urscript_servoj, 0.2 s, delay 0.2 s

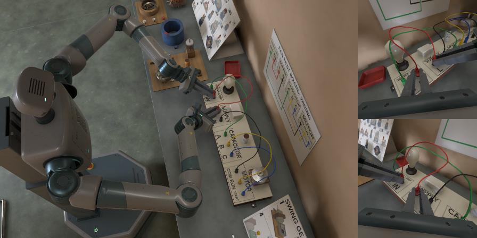R joints 75 20 -99 102 19 -51 74, 707 93 67, 67 47 -57, 58 -82 1, 14. L joints 74 52 -98 112 24 -36 63, 707 182 68, 70 -41 -58, -50 -87 0, 14. Torso joints 665. Base. Camera 483 -669 1555, 2 45 -89, 98 -21 -8
servoj([1.3116, 0.3452, -1.7315, 1.7790, 0.3353, -0.8968, 1.2925]) # right
rq_move(228) # right
servoj([1.2920, 0.9132, -1.7066, 1.9542, 0.4149, -0.6210, 1.1053]) # left
rq_move(228) # left
set_torso([0.665])
set_base([0.000, 0.000, 0.0000])

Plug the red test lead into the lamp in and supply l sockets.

servoj([1.2920, 0.3365, -1.7478, 1.7462, 0.3092, -0.8718, 1.3060]) # right
rq_move(255) # right
servoj([1.2592, 0.8998, -1.7021, 1.9227, 0.3914, -0.6039, 1.1094]) # left
rq_move(254) # left
set_base([0.000, 0.000, -0.0003])
